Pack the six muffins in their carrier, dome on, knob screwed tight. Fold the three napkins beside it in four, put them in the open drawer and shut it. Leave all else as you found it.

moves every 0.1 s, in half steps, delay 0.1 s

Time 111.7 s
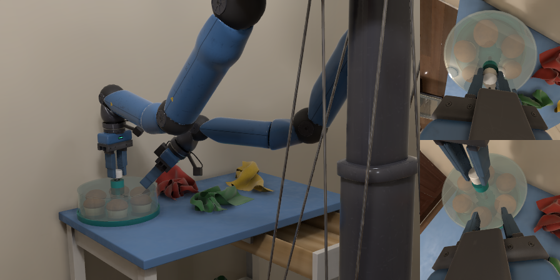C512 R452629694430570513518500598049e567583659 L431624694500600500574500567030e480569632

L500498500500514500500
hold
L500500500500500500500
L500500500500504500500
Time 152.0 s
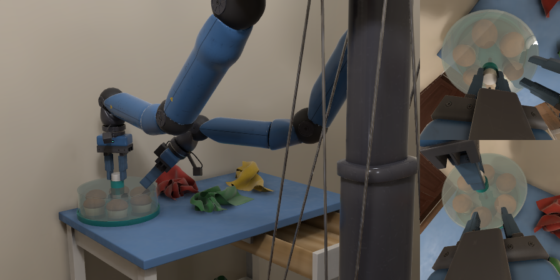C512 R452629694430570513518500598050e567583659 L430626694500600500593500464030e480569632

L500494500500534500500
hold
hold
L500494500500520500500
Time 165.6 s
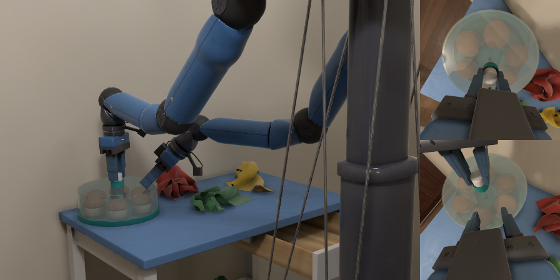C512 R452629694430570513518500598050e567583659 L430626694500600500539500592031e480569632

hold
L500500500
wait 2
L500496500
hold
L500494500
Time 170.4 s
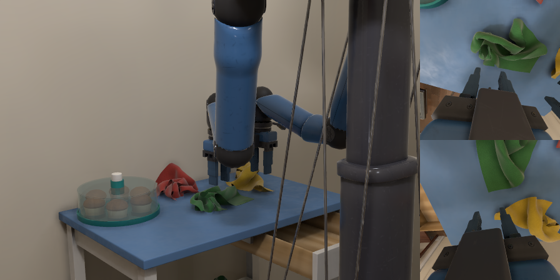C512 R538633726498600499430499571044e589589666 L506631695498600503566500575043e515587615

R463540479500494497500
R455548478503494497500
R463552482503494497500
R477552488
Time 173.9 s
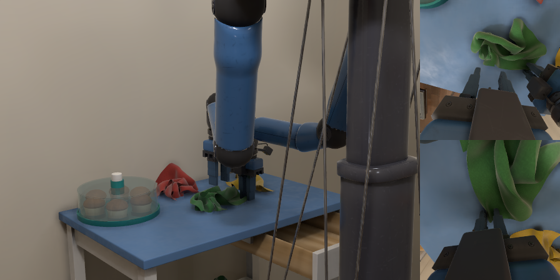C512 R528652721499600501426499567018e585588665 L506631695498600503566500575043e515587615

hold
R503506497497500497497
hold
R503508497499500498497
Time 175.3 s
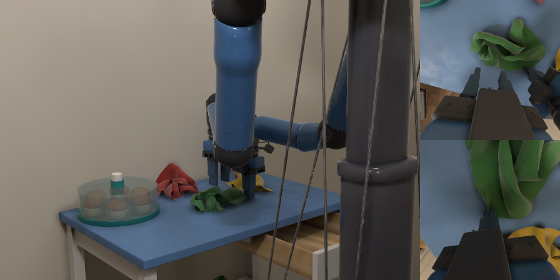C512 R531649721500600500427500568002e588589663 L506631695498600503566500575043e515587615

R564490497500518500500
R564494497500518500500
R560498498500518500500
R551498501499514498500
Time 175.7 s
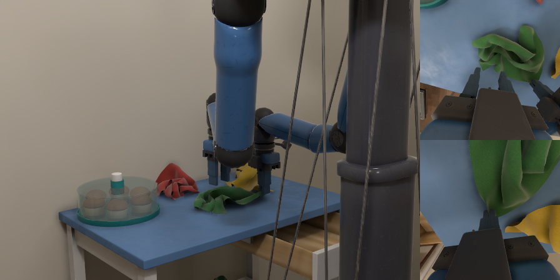C512 R545647720500600500437500577002e596591658 L506631695498600503566500575043e515587616

R540498500499510498500
R526498499500508500500
R514498498
R504500499502502499500
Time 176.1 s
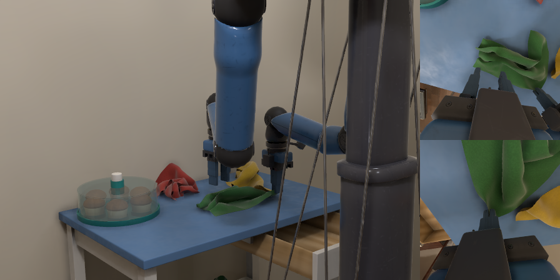C512 R552647720500600500443500582002e599592655 L506631695498600503566500575043e515587615

R500500500
hold
hold
L499502498500510500493
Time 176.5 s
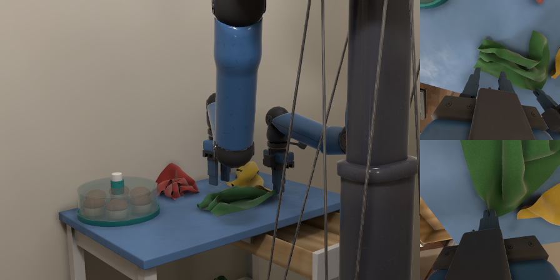C512 R553647720500600500443500582002e599592655 L506631695498600503566500575043e515587615

L500504497498520501500
L500504494498528501500
L501506492500534500500
L501508492500536500500
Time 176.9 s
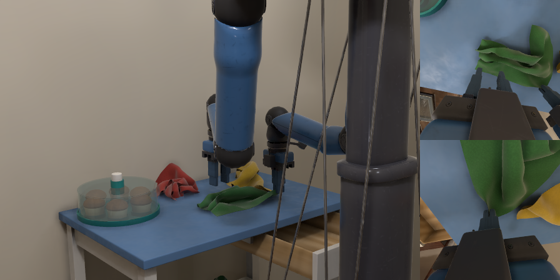C512 R553647720500600500443500582002e599592655 L506632695497600502575500566036e515587615

L499506493500534500500
L499506493500534500500
L499506493498536501500
L499506493497536500500
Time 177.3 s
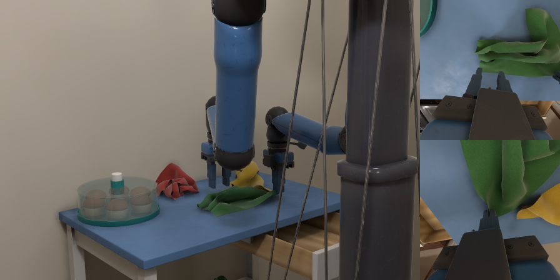C512 R553647720500600500443500582002e599592655 L506634693498600503592500540036e515588613

L499508493499536498500
L499508493500534500500
L501506492498534501500
L502506493498536501500
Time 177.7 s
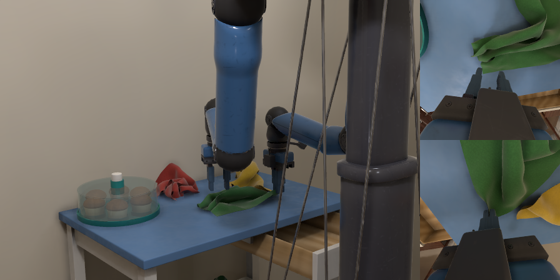C512 R553647720500600500443500582002e599592655 L506635691499600502599501513036e515589611

L500506494500536500500
L499506493500536500500
L499506493500534500500
L499506493498534501500
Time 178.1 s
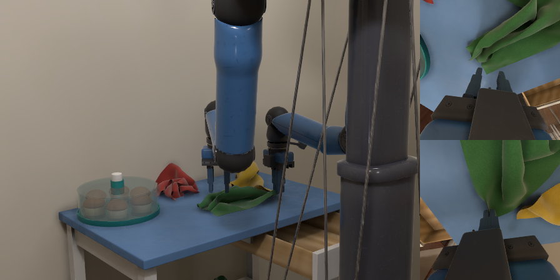C512 R553647720500600500443500582002e599592655 L506637690499600502599501485036e515589610

L501506492498536501500
L501508492499536498500
L499506493499534498500
L499506493500534500500
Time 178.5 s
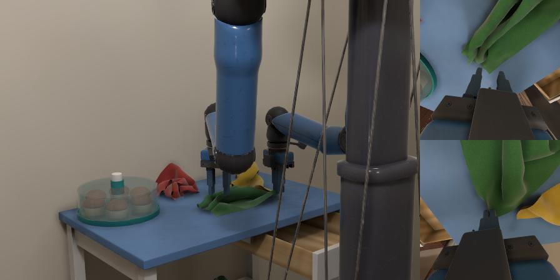C512 R553647720500600500443500582002e599592655 L506638688500600501591500459036e515589609

L500506494500536500500
L499508496498536501500
L499508496498534501500
L500508494500534500500
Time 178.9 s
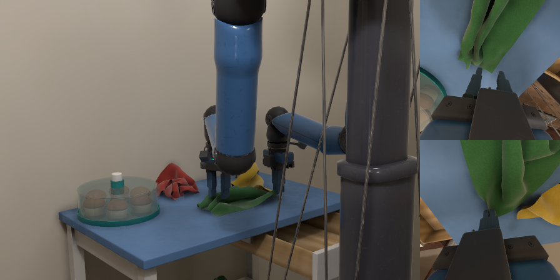C512 R553647720500600500443500582002e599592655 L506640687500600501577500436036e515590608

L500510494500534500500
L499526493500526500500
L499544493500518500500
L499544496500512500500
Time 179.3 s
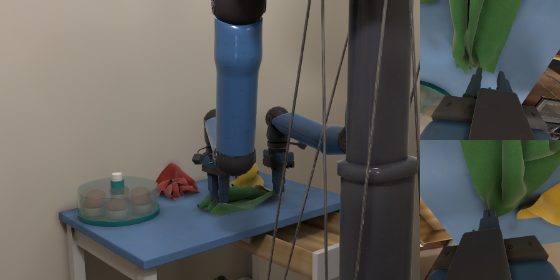C512 R553647720500600500443500582002e599592655 L505645686500600500560500420036e515590606

L500532500500508500500
L500516500
hold
hold
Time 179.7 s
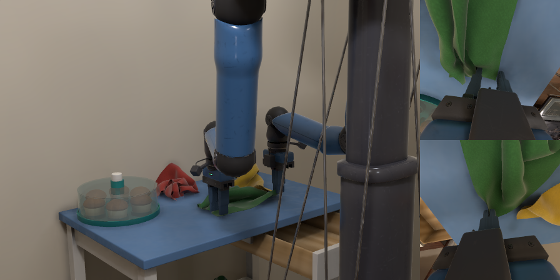C512 R553647720500600500443500582002e599592655 L505651685500600500556500417036e515590606

hold
hold
L500504500
L501508502
L501508502
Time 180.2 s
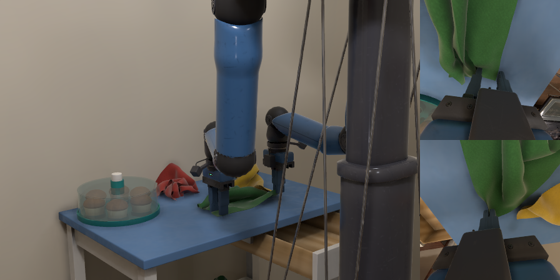C512 R553647720500600500443500582002e599592655 L505651685500600500556500417036e515590606

L500506500
hold
hold
hold
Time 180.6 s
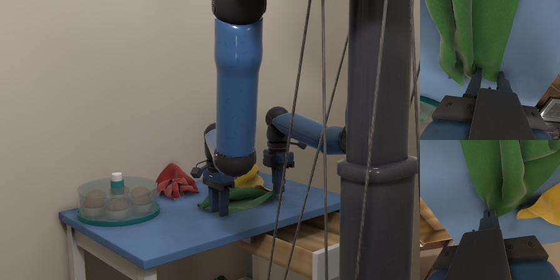C512 R553647720500600500443500582002e599592655 L505652685500600501556501417036e515590606

hold
L500504497500500500497
hold
hold
hold
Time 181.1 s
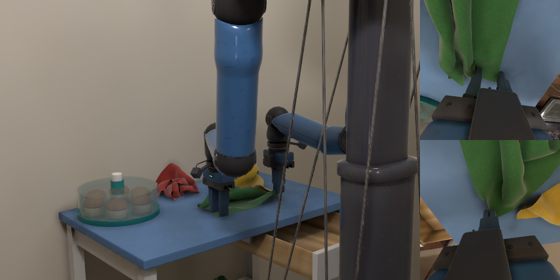C512 R553647720500600500443500582002e599592655 L505652685500600501556501417035e515590606

hold
L499504498497500500497
hold
L500504500500500500497
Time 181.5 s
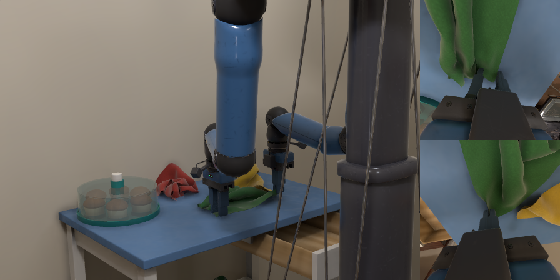C512 R553647720500600500443500582002e599592655 L505652685500600500556500417030e515590606

hold
L500504497500500500497
hold
L500504497497500500497
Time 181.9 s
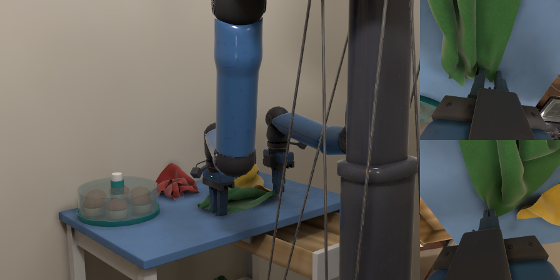C512 R553647720500600500443500582002e599592655 L505652686500600501556501417024e515590606

hold
L500504497500500500497
hold
L500504497500500500497
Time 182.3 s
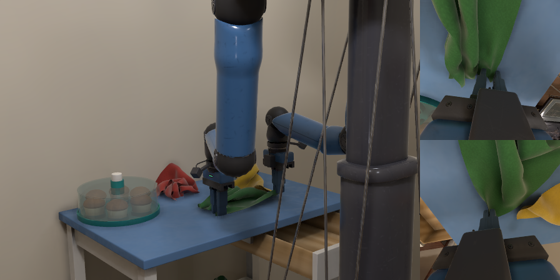C512 R553647720500600500443500582002e599592655 L505652685500600501556501417019e515590606

hold
L500504497497500500497
hold
L499504498500500500497
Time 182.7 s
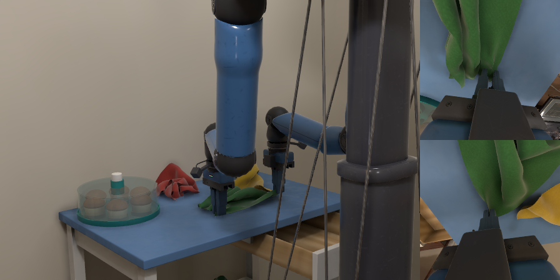C512 R553647720500600500443500582002e599592655 L505652685500600500557500417013e515590606

L500504497
L500504497500500500497
hold
L500504497497500500497
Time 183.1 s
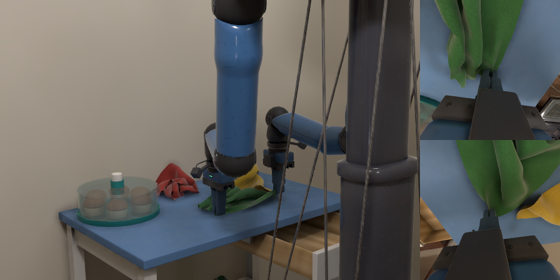C512 R553647720500600500443500582002e599592655 L505652685500600501556501417006e515590606

hold
hold
L499504498500500500500
hold
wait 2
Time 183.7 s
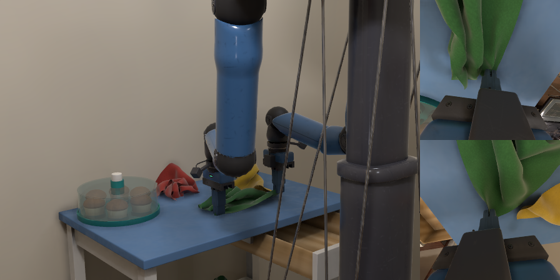C512 R553647720500600500443500582002e599592655 L505652685500600501556500417002e515590606

L500484500
L500466497
L500472500
L500490500
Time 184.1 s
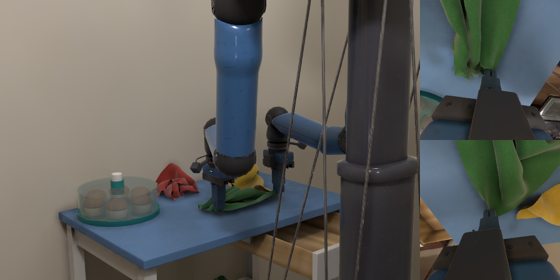C512 R553647720500600500443500582002e599592655 L505647685500600500557500418002e515590606

hold
hold
L500498500
R500490500e500490500 L500490500e500490500
R500474500e500472500 L502474499e500472500
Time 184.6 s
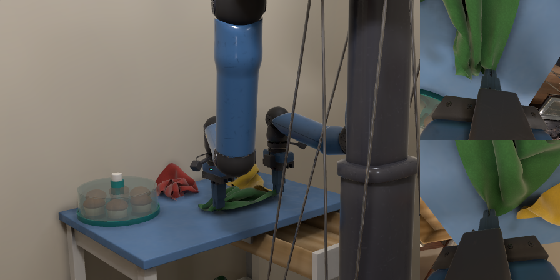C512 R553647720500600500443500582002e599591655 L505647685500600500557500418002e515589606

R500458500e498460501 L502458499e500460500
R502450499e498458501 L500452497e500458500
R502450499e500460500 L499452498e500460500
R500458500e500460500 L500456500e500460500
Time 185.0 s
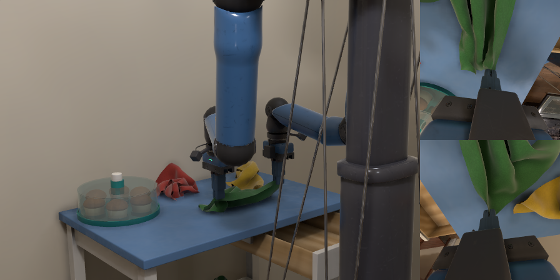C512 R553637720500600500443500582002e599582655 L505637685500600500557500418002e515581606

R500470500e500460500 L501470502e500460500
Re500474500 L500488500e500474500
hold
hold
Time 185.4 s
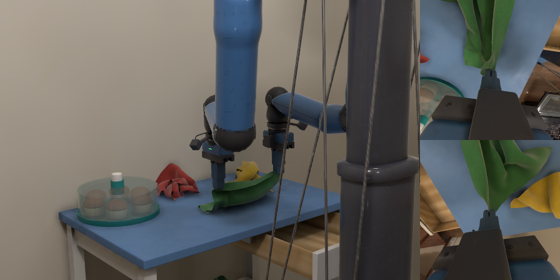C512 R553632720500600500443500582002e599577655 L505632685500600500557500418002e515575606

hold
L500498500
hold
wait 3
R493482498503500503500 L493482498504500502500
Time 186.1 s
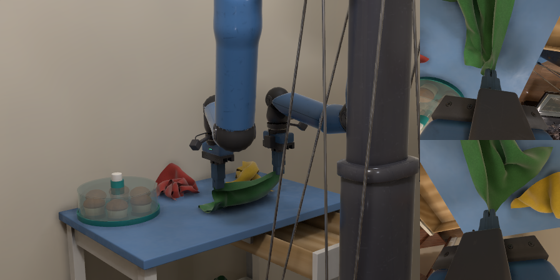C512 R553632720500600500443500582002e599577655 L505632685500600500557500418002e515575606

R483464496507498505500 L485464495507498505500
R475450493511498506500 L479448491509496508500
R472440492512496508500 L475440490514496509500
R471436491514496509500 L472436490514498509500
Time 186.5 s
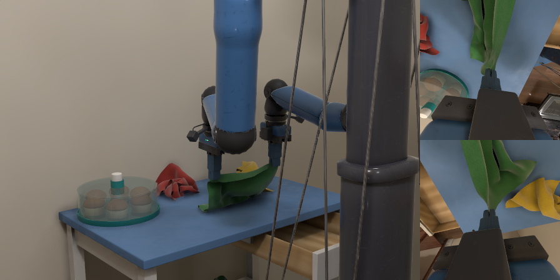C512 R548621719495600508441491581002e600577653 L501621684495600508558510419002e515576601

R471436491514498509500 L472434490514498509500
R472436492514496509500 L474434491514496509500
R472434492514496509500 L475436490514496509500
R477434488515498511500 L480436486515498511500
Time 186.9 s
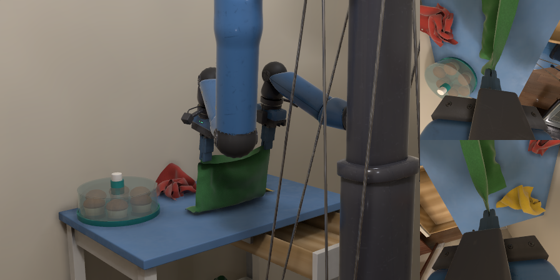C512 R542607717488598518441478577002e600577652 L495607681487597519559522422002e516577597

R481434485519500513500 L483434483519498513500
R489436478520500514500 L489434478520500514500
R495440470520500514500 L498438470520500514500
R510456460515500511500 L511456458514500509500
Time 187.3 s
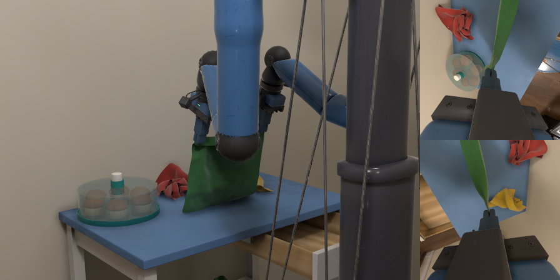C512 R539594713479593530443463573002e602578649 L493594678479593531556537426002e517578591

R525474449507500505500 L525474449507500505500
R532488448 L530488450503500503500
R532498454501500502500 L530498455501500502500
R525502465 L525500465
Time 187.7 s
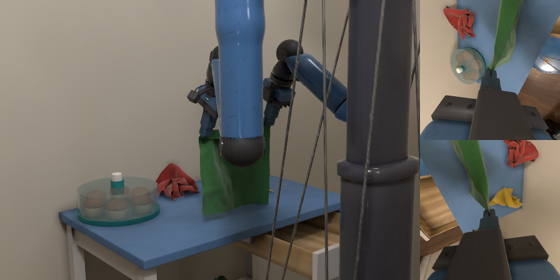C512 R545589701475590536445457571002e613578639 L499589666475590536555544429002e518578576

R516500476 L517500474
R508500488 L508500488500500500500
hold
hold
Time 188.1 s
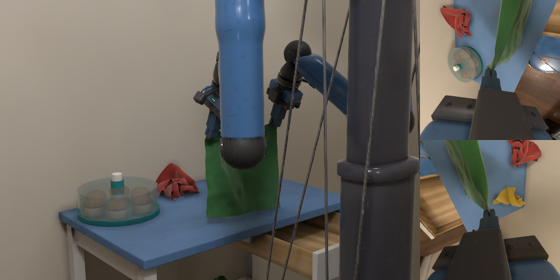C512 R547589698475590536445457571002e617577637 L501589662475590536555544429002e518577573

hold
L502500499
L502500499
hold
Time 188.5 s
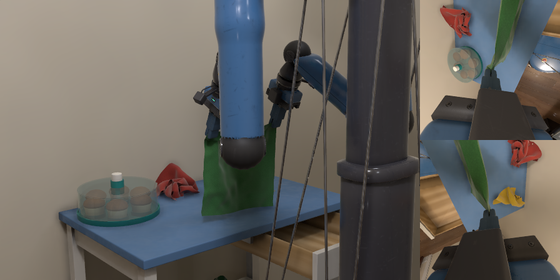C512 R547589698475590536445457571002e617577637 L501589662475590536555544429002e518577573

hold
hold
hold
hold
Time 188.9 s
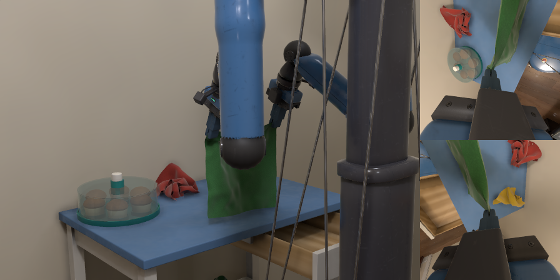C512 R547589698475590536445457571002e617577637 L501589662475590536555544429002e518577573

hold
hold
hold
hold
